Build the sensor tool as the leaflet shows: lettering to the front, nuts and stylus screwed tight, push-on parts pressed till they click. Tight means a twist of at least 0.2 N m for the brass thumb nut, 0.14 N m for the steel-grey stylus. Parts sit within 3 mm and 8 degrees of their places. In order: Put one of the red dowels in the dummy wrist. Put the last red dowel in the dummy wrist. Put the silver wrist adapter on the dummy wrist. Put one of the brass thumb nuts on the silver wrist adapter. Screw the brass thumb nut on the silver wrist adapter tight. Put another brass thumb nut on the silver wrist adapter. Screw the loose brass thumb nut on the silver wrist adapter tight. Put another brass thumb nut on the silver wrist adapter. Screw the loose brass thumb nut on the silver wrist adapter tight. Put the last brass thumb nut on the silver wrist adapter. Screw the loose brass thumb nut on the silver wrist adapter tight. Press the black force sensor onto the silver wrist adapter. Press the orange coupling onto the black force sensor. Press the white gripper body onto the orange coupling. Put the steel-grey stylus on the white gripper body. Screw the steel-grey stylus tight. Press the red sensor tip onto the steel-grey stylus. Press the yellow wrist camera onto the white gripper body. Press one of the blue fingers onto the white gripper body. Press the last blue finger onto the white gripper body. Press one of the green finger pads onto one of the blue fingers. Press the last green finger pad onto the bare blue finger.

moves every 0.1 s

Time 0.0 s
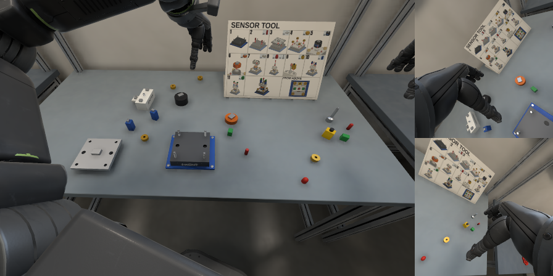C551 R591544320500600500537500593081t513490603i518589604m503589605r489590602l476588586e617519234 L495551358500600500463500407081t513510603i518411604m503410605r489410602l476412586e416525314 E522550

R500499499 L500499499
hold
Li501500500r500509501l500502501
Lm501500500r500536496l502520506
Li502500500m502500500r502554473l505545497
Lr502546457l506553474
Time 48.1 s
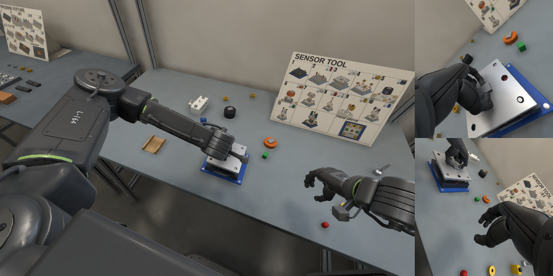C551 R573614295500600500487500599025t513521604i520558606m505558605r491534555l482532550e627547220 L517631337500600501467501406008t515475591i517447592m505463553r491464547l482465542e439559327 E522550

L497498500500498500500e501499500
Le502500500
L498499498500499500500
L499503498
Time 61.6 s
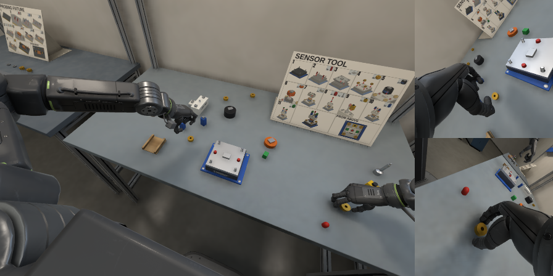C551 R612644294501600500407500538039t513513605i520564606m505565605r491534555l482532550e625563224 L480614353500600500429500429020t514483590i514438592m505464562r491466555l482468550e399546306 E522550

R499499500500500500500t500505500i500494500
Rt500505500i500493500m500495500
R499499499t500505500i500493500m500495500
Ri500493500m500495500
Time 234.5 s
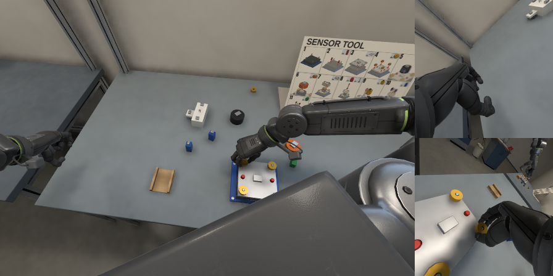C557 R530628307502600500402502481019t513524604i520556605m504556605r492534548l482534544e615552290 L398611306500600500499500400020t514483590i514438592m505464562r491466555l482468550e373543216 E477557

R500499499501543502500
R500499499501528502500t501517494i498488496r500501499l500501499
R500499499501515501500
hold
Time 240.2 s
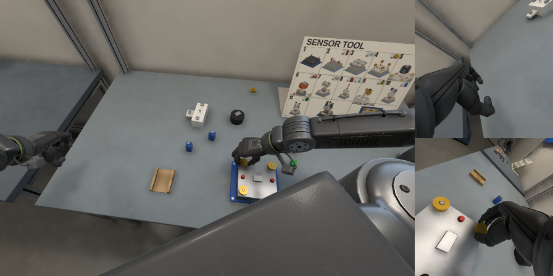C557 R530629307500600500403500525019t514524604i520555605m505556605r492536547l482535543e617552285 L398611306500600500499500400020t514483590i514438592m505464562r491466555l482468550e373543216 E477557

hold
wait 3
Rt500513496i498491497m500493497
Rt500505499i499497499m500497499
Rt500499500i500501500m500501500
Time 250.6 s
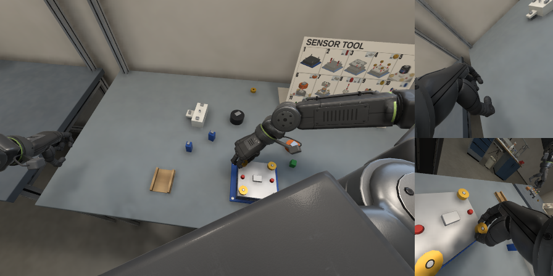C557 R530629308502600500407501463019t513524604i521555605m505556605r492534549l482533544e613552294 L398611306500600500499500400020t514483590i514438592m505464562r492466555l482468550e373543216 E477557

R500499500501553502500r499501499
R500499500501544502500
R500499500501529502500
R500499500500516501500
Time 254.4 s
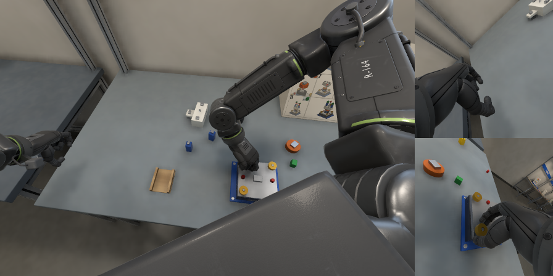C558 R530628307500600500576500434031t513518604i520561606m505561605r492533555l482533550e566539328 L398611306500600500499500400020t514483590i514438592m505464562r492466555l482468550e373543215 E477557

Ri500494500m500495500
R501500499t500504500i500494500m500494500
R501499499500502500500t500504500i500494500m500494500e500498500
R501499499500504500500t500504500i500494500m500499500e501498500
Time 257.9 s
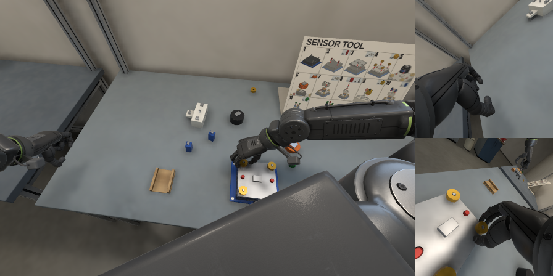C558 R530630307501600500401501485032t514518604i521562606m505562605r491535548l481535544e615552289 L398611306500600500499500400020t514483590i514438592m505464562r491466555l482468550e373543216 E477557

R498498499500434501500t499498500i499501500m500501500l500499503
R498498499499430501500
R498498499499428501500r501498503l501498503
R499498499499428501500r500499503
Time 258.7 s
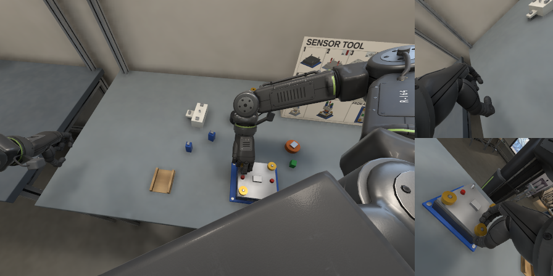C558 R529629307498600500510500400034t513516604i520562606m505563605r491533555l482533549e591553317 L398611306500600500499500400020t514483590i514438592m505464562r492466555l482468550e373543215 E477557

R501499501501430498500e426461539
R502499501501438498500e434463529
R503498501501449498500e445470519
R503498501501466499500
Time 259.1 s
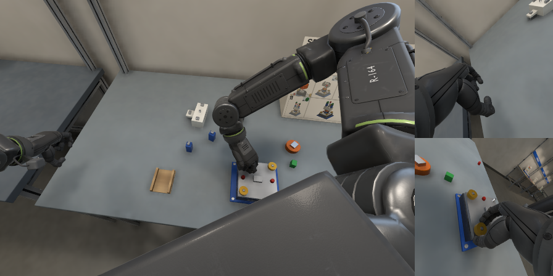C558 R530629307499600500568500427034t513516604i520562606m505563605r491533555l482533550e572542327 L398612305500600500499500400020t514483590i514438592m505464562r492466555l482468550e373544215 E477557

R502499501
hold
hold
hold
hold
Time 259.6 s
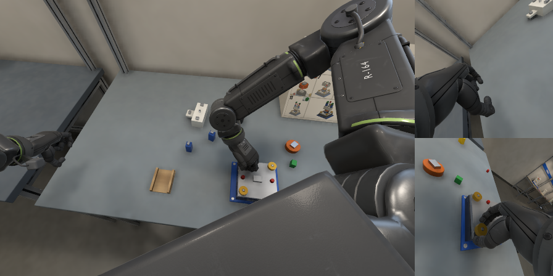C558 R530629307500600500575500434034t513516604i520562606m505563605r491533555l482533550e567540328 L398611305500600500499500400020t514483590i514438592m505464562r491466555l482468550e373544215 E477557

Rt500505500i500494500m500495500
R501500499500501500500
R501500499500502500500i500494500m500494500
Rt500504500i500494500m500494500
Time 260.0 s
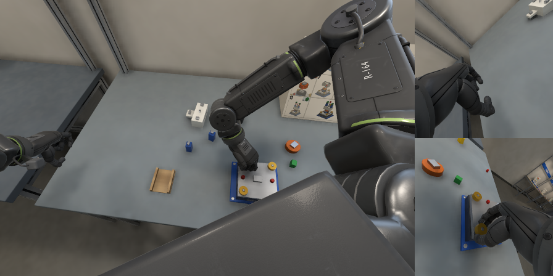C558 R530629307500600500575500434024t513521604i520557606m505558606r491533555l482533550e567540328 L398611306500600500499500400020t514483590i514438592m505464562r491466555l482468550e373544215 E477557

R501500499500502500500t500504500i500494500m500494500
R501500499500504500500t500499500i500496500m500500499
R501500499500518500500t500507498i499496498m500496498e510500497
R500500500500536500500t501516495i499493497m500493496r500500498l501501498
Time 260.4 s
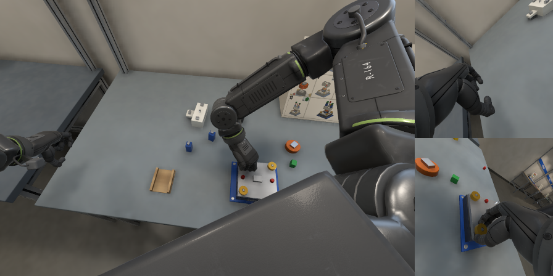C558 R530629307500600500568500427021t513521604i520554606m505556605r491533555l482533550e568540328 L398611306500600500499500400020t514483590i514438592m505464562r491466555l482468550e373544215 E477557

R500500500500553500500t502519495i498492497m500491497
R500500499500564500500t502514496i499493498m500493498r500500497e555516478
R500499499500570500500t502514496i498492497m500492497l500500498e565525468 Le500497502
R501499499500572501500t502515495i499491497r500500498e570531459 Le500497502
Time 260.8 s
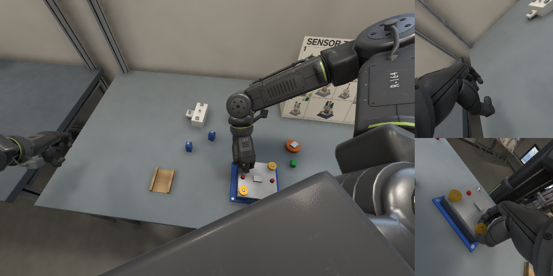C558 R530629307500600500507500400020t513523604i520554605m506555605r492533552l482533547e582544322 L398611305500600500499500400020t514483590i514438592m505464562r491466555l482468550e373543215 E477557

R501499500500573500500t502518495i498490497m499491497r500500498l500500498e568529451
R502499500500573500500t501518494r500500498
R501499500500573500500t502519494i498490497r500500498l501501498
R501500500500573500500r500500498
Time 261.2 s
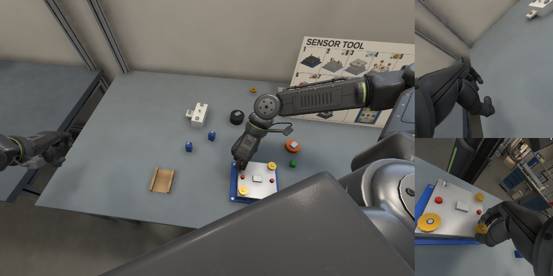C558 R530629307501600500434501425019t513523604i520554605m505556605r492533550l482534545e602552307 L398611306500600500499500400020t514483590i514438592m505464562r491466555l482468550e373543216 E477557

R501500500501572501500m500490496r500501498l500501498
R501500500501570501500i498489497
R501499500501565501500
R501499500501559501500
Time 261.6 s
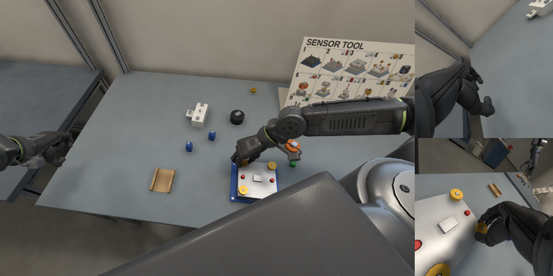C557 R530629308502600500402502482019t513524604i521555606m505556605r492534548l482535544e614552292 L398612306500600500499500400020t514483590i514438592m505464562r491466555l482468550e373543216 E477557

R500499499501552502500i497487496r500501499l500501499
R500500500501544502500
R500500500500530502500
hold
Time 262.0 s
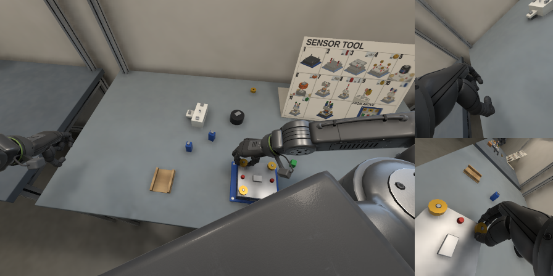C557 R530629307500600499406500535019t514524604i520555606m505556605r492535548l482536543e617552286 L398612306500600500499500400020t514483590i514438592m505464562r491466555l482468550e373543216 E477557

hold
Rt501517494r500501499
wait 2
Rt501517495i498489497m500492497
Rt500513497i499494499m500493497r500500501
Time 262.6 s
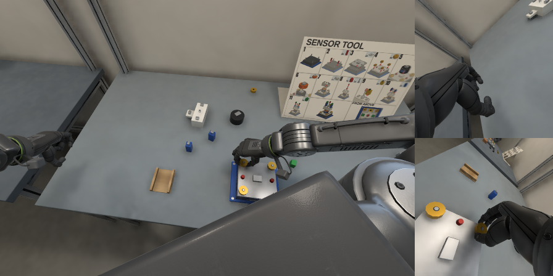C557 R530629307500600499408500538019t513523604i520555606m505555605r492536547l482536543e617552285 L398612306500600500499500400020t514483590i514438592m505464562r491466555l482468550e373543216 E477557

Rt499498501i499507501m500503500r500496509l502497503
Rt499479502i500521502m500516502r499500535l503494520
Rt499471500i498531499m499527501r497531554l500508542
Rt500473499i498523498m499525501r495555546l495541544
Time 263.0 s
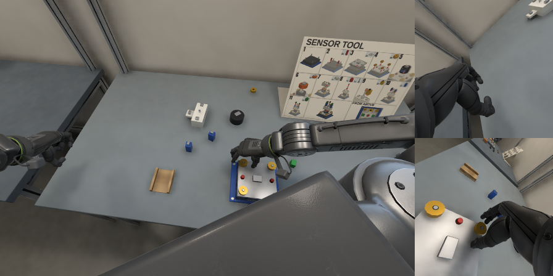C558 R530629308500600499408500538061t512503606i520579607m505574607r490543592l483531573e617552285 L398611306500600500499500400020t514483590i514438592m505464562r491466555l482468550e373543216 E477557

Rt500482497i498515496m499517499r499555523l491556526
Rt500491498m499511498l495544505
Rr501512498
Rl500509496
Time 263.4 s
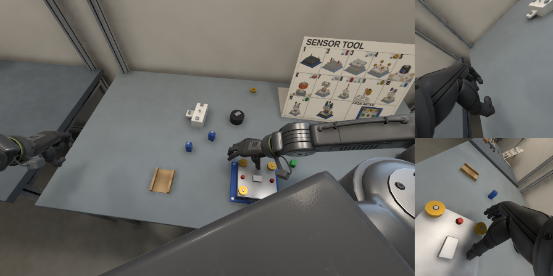C558 R530629307500600499407500538081t512490603i518589604m503589605r490589603l477583588e617552285 L398611306500600500499500400020t514483590i514438592m505464562r491466555l482468550e373543216 E477557

R500499499501498500500t500503501i500494501m500498500r500499499l500498501
R500499497501488500500t500509501i500488501m500491500r500492500l500492503
R499499496501477500500t500511501i500485501m500488500r500488500l500490504
R500500497501466500500t500512500i500487500m500488500r500488500l500490503
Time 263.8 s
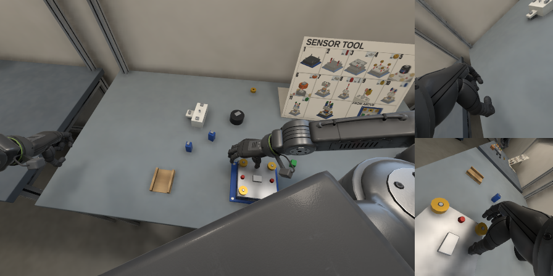C558 R530629307500600500404500529069t513498605i518578605m503581605r489582602l477577591e617552286 L398611306500600500499500400020t514483590i514438592m505464562r492466555l482468550e373543216 E477557

R500500498501459500500t500510500i500488500m500488500r500489500l500492501
R500499500500451500500t500511500i500489500m500488500r500488500
R499499499500444500500t500512500i500495500m500488500r500488500l500496500
R499498499499437501500t500504500i500496500m500495500r500495500l500496500
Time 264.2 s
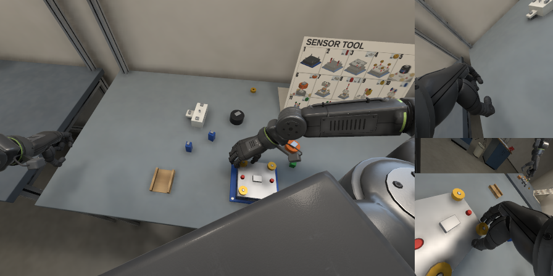C558 R530630307502600501402502481043t512510605i518565605m503567605r489568602l477569592e614553291 L398611306500600500499500400020t514483590i514438592m505464562r491466555l482468550e373543216 E477557

R499498499499435501500t500503500m500496500r500496500l500496500
R499497499499440501500t500499500i499500500m500499500r500498500
R500498499499451500500t500505499i500497499m500498499
R500499499500467500500t501510498i500495499m500497499
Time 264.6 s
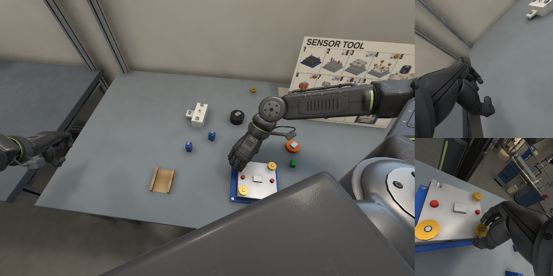C558 R530629307500600501438500422036t513514604i517563605m503563605r489564602l477565592e606554303 L398612306500600500499500400020t514483590i514438592m505464562r491466555l482468550e373543215 E477557

Rt500502500i500499500m500499500
Rt500504500i500498500m500499500
Rt500497501i500502501m500501501
hold
hold
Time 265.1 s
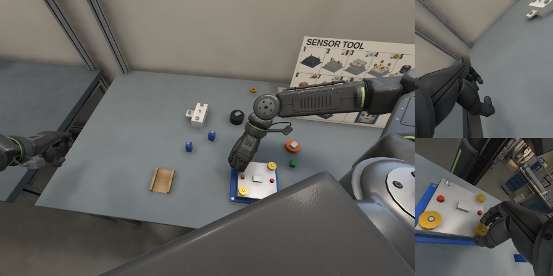C558 R530629307500600501446501416033t513517604i518562605m503563605r489563602l477565592e603554306 L398611306500600500499500400020t514483590i514438592m505464562r492466555l482468550e373543215 E477557

R500499499t500505500i500495500m500495500r500495500l500495500
R500499499500501500500t500505500
R500498499500500500500t500505500i500494500m500495500r500495500l500495500
R501499499t500499500i500494500m500495500r500494500l500495500
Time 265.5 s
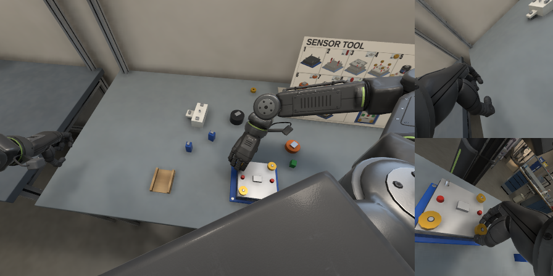C558 R530629307500600501446501416025t513520605i518557606m503558605r489558602l476560592e603554306 L398611306500600500499500400020t514483590i514438592m505464562r491466555l482468550e373543215 E477557

Ri500495500m500495500r500495500l500495500
R500499499500502500500i500498500m500495500r500494500l500495500
R501499500500510500500t500501500i500498500m500499500r500494500l500494500
R501500500500520500500t501515496i500491497m500497498r500495500l501494500
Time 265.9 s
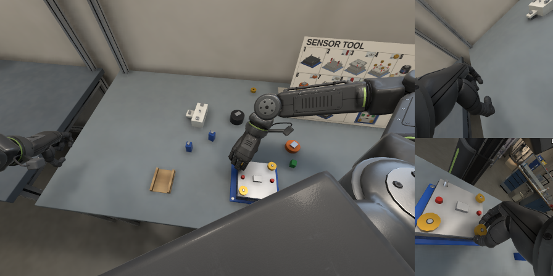C558 R530629307500600501444501417024t513519605i518555606m503555606r489552602l476555592e604554306 L398611306500600500499500400020t514483590i514438592m505464562r492466555l482468550e373543216 E477557

R502500501500528500500t502528490i499484494m500493496
R503500502500532500500t504536484i499479491m500489495
R502499502500533501500t505533485
R502499502500534501500i499478491m501487495r500499500
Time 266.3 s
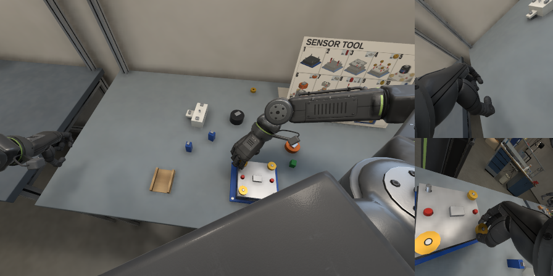C557 R530629307500600500418501442018t510525603i520554606m502556605r489549602l477550592e609554300 L398611306500600500499500400020t514483590i514438592m505464562r491466555l482468550e373543216 E477557

R501499502501534501500t507530486
R501499501500532501500t508530486m501486494
R501499500501524501500i490484493m501484494
R500499500
